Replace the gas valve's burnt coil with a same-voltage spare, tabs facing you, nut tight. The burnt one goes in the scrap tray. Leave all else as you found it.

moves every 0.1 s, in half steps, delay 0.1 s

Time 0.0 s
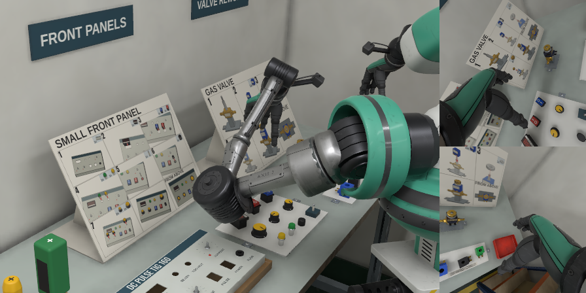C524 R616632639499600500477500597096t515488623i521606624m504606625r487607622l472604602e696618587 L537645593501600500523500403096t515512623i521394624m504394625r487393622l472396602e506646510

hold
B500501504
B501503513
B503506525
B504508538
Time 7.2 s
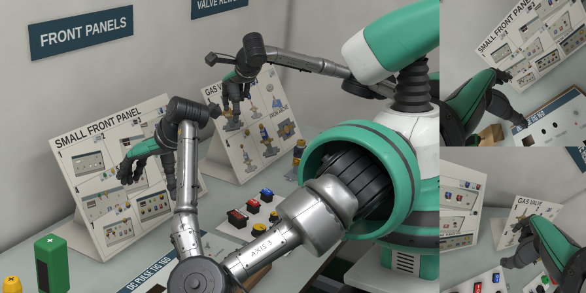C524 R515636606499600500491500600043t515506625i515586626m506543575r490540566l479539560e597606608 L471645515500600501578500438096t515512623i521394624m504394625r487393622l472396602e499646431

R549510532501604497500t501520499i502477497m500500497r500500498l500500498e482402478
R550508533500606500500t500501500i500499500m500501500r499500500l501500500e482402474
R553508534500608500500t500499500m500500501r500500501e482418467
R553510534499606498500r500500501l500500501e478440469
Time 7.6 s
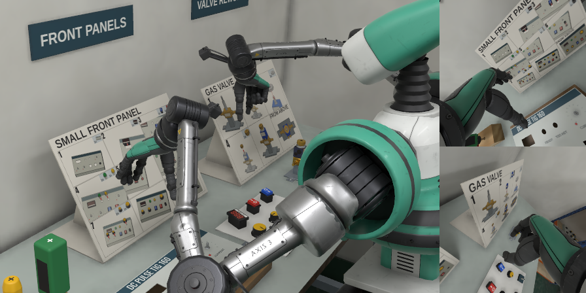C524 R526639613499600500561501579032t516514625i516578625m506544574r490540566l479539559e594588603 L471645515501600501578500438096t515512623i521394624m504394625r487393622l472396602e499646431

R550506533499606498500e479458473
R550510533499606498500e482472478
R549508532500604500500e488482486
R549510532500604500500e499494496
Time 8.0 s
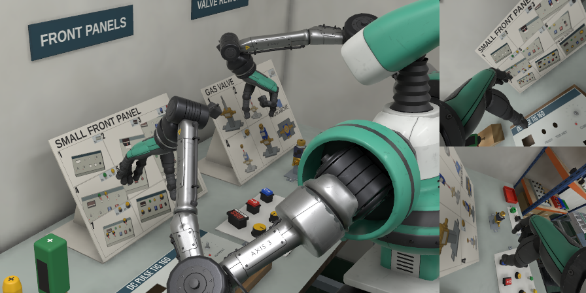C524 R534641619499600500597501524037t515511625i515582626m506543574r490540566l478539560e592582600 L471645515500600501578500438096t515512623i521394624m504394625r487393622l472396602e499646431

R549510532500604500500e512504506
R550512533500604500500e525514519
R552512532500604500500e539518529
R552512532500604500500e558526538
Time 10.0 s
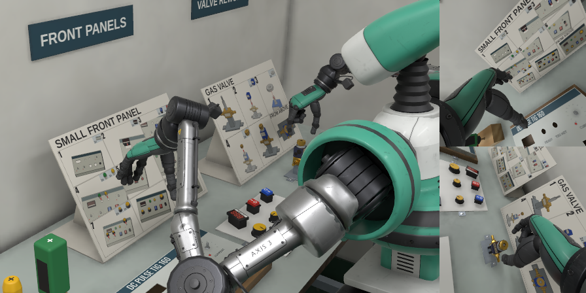C524 R567661640500600500403500478037t515511625i515582626m506543574r490540566l478539560e661606606 L471645515500600501578500438096t515512623i521394624m504394625r487393622l472396602e499646431

hold
R500516500500500500500t500506500i500495500
R502532499t500512500i500489500
R502538499t500512500i500488500
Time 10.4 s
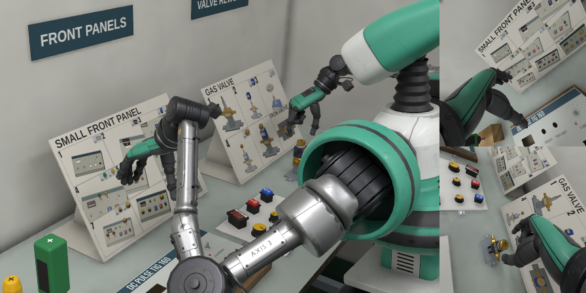C524 R567664640500600500403500478029t515516625i515577626m506543574r490540566l478539560e661606606 L471645515500600501578500438096t515512623i521394624m504394625r487393622l472396602e499646431

R501530497t500511500i500488500
R501518497t500510500i500492500
Rt500504500i500494500
R500500500i500495500
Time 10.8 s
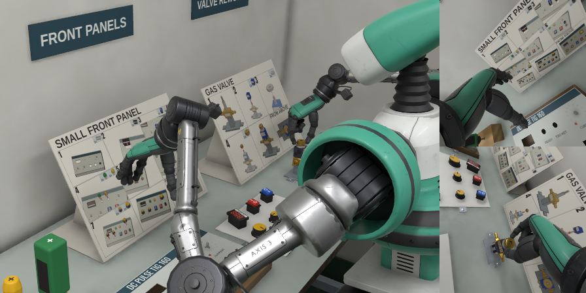C524 R567668639500600500403500478013t515527625i515566626m506543574r490540566l478539560e660607606 L471645515500600501578500438096t515512623i521394624m504394625r487393622l472396602e499646431

Rt500505498i500495498m500500499
Rt501512496i502489496m500500497r500500497l501500498
Rt501520494i503483494
Ri503483494m500500497r500500497l501500497
R500498500t501519494i502483494m500500497r500500497l501500497
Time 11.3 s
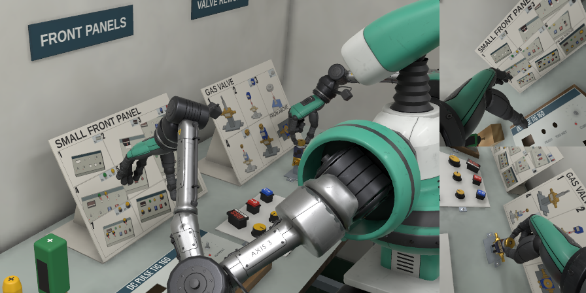C524 R567668640500600500403500478010t516528624i516563625m506543572r490540564l479539558e660607606 L471645515500600501578500438096t515512623i521394624m504394625r487393622l472396602e499646431

Rm500500497r500500497
Rm500500497r500500497l500500498
Rm500500497r500500497l500500498
hold
Rm500500497r500501497l500501498
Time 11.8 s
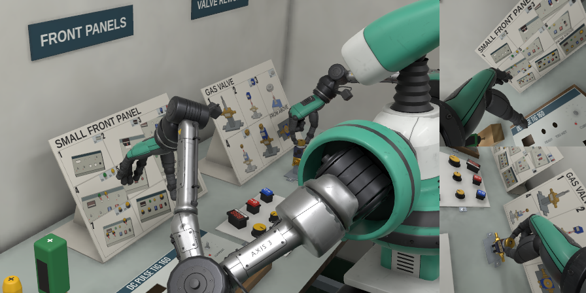C524 R567668640500600500403500478009t516529624i515563625m506544567r490540559l479539554e660607606 L471645515500600501578500438096t515512623i521394624m504394625r487393622l472396602e499646431

hold
hold
R497496499m500501498r500501499l500501499
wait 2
R499496498498482501500t501521493i503482493r499501499l500501499
R499498498497460499500t502522493i504481493
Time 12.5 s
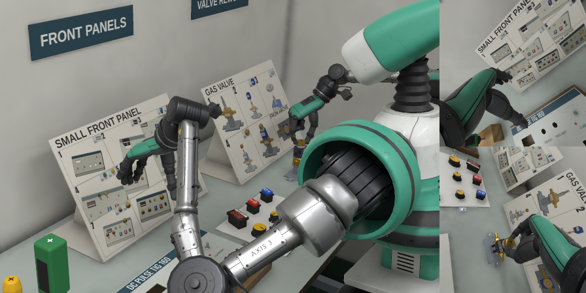C524 R567668640500600500403500478010t516528624i515562625m506545563r490541557l478541552e660607606 L471645515500600501578500438096t515512623i521394624m504394625r487393622l472396602e499646431

R499498498499430498500r499502499
R500496500500406500500i503480493
R499498498498394501500
R499498498500390500500
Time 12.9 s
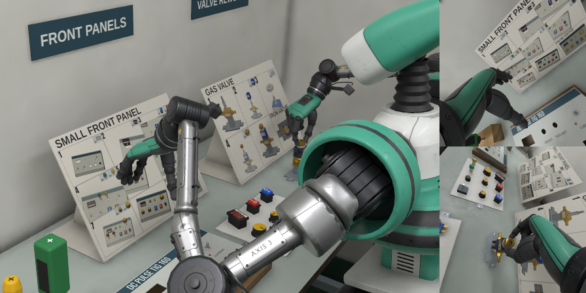C524 R567668640500600500422500437010t516529624i517563625m506545563r490543556l478542551e649604610 L471645515500600501578500438096t515512623i521394624m504394625r487393622l472396602e499646431

R500496500499390498500
R500496500499390498500
R500498500499390498500t500520493
R502498499502388499500t500519494
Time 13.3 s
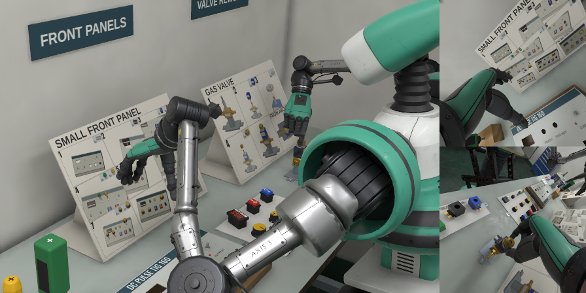C524 R567668639499600499489499401009t517530624i515563625m506545563r490543556l478542551e628603614 L471645515500600501578500438096t515512623i521394624m504394625r487393622l472396602e499646431

R503496501502388499500t499518494i503480493
R501496502502390499500
R499496503502390499500e471478493
R501496504502390499500t499517494i503481493
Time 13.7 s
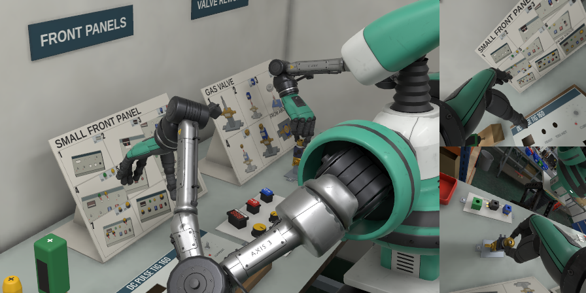C524 R567668639499600499563500423009t516530624i515564625m506545563r490543556l478542551e615603613 L471645515500600501578500438096t515512623i521394624m504394625r487393622l472396602e499646431

R499496503502390499500
R499498503502390499500t500515495i503481493
R501496504503388501500e533472502
R498496504503388501500t501517495i504479493
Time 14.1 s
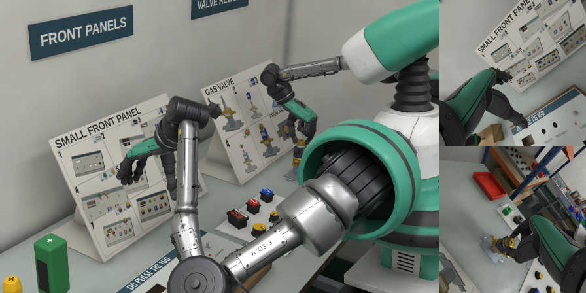C524 R567668639500600498600500500009t515530624i515564625m506545563r490543556l478542551e618597613 L471645515500600501578500438096t515512623i521394624m504394625r487393622l472396602e499646431

R498496504501390502500t502518494i504478492
R498496504501390502500t503519494
R497498502501388502500
R497498502501388502500e601528495 Le500498500
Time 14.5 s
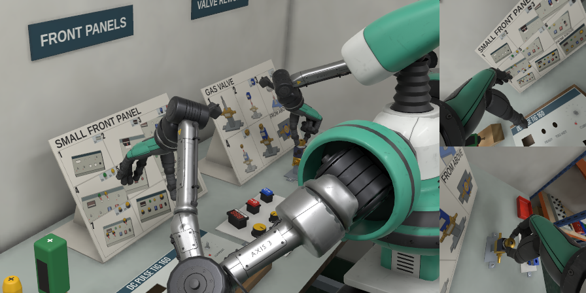C524 R567668639501600499577500564009t513529624i516563625m506545563r490543556l478542551e627594613 L471645515500600501578500438096t515512623i521394624m504394625r487393622l472396602e499646431

R497498502499390503500e611546488
R498498501499390503500t505519494i503480492
R496498501499390503500t505519494i503481493
R497496499499390503500
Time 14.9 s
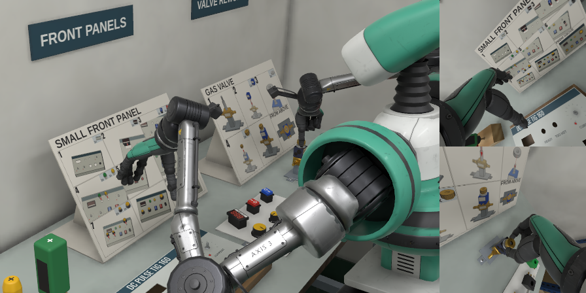C524 R567668640501600499509501600010t513529624i516562625m506545563r490543556l478542551e648602611 L471645515501600501578500438096t515512623i521394624m504394625r487393622l472396602e498646431

R497498499499392503500
R497498499499398503500t504522493i503481493
R497496499501432502500
R497496499501472502500
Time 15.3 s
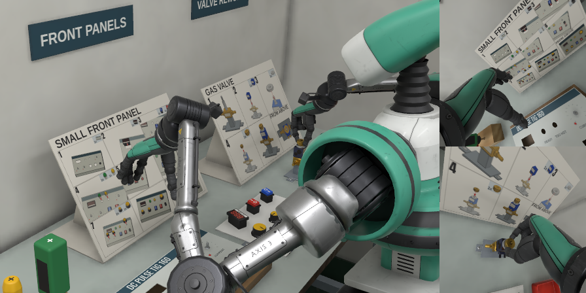C524 R567668640500600499432501573010t515528624i515562625m506545563r490543556l478542551e667610602 L471644515500600501578500438096t515512623i521394624m504394625r487393622l472396602e498646431

hold
hold
R497498499t502517495i503485495
R497498499500500500500t501507498i501494498
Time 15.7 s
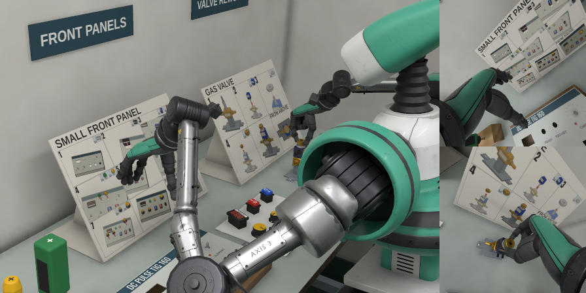C524 R567668640500600500428500569010t516528624i515562625m506545563r490543556l478542551e667611602 L471645515500600501578500438096t515512623i521394624m504394625r487393622l472396602e498646431

Rt500499500i500501500
R497498499500508500500t500499500
R501498497500542500500t500499500i500502500
R503498498500578500500t501499500i500503500
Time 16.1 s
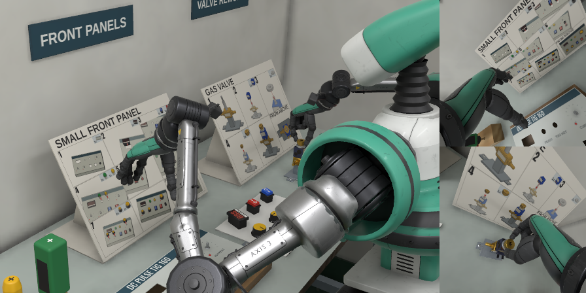C524 R567668640500600500431500573014t515525625i515563625m506545563r490543556l478542551e667611602 L471645515500600501578500438096t515512623i521394624m504394625r487393622l472396602e498646431

R502498499500602500500t501496500i500506500m500500501r500499501l500500501
R502498499502612499500t500496500i500508500m500500502r500498504l501498503
R500500500501616497500m500498507l501497504e395456541
R500500500501616497500m500498508r500499506l500499503
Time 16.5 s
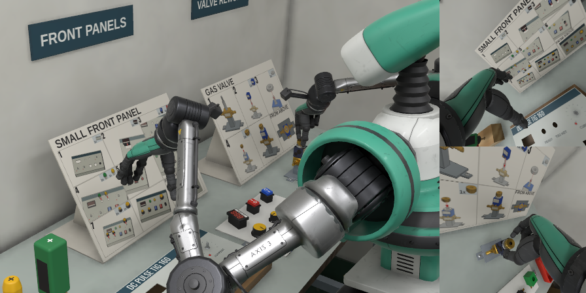C524 R567667640499600499506501600021t516521625i515572625m506544566r490541559l478540554e651604610 L471645515500600501578500438096t515512623i521394624m504394625r487393622l472396602e498646431

R502498499501616497500m500499507l500500502
R502502496501616497500m500501505l500500502
R501500497501614497500r500500502e402496510
R502500499501614497500r500500502l501500502
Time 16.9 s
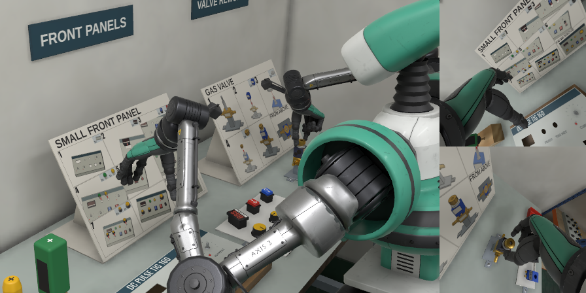C524 R567667639498600499577502564022t516521624i516573625m506543574r490541563l478540556e630601614 L471645515500600501578500438096t515512623i521394624m504394625r487393622l472396602e499646431

R502498499501616497500r500500502e426494498
R502500499499616496500r500500502l501500502
R499498498501614497500e447496493
R502500499499612498500r500499501
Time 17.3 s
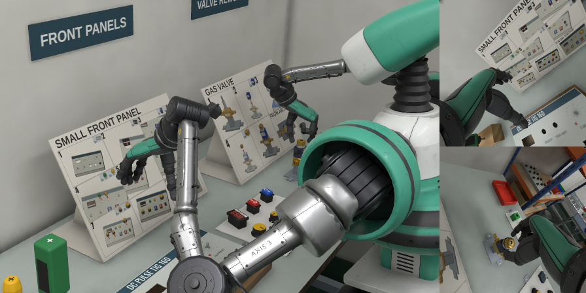C524 R567668639500600500599500487022t516521624i516573625m506544574r490541566l479540558e617601613 L471645515500600501578500438096t515512623i521394624m504394625r487393622l472396602e499646431

R500498500500612500500l500499501e483510497
R502500499500612500500
R502498499500612500500
R503500501500614500500
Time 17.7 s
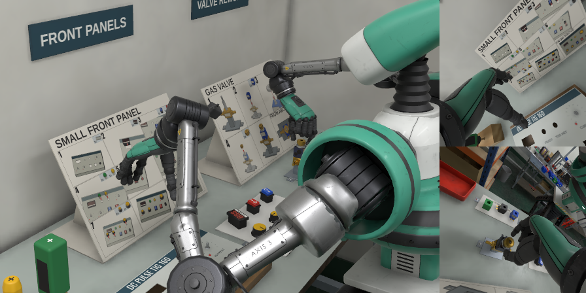C524 R567667639500600500567500426022t516521624i516573625m506544574r490540566l478539559e615602613 L471645515500600501578500438096t515512623i521394624m504394625r487393622l472396602e499646431

R503500501500614500500e558506506
R503500501501612502500
R500500500501612502500
R500498500501614502500
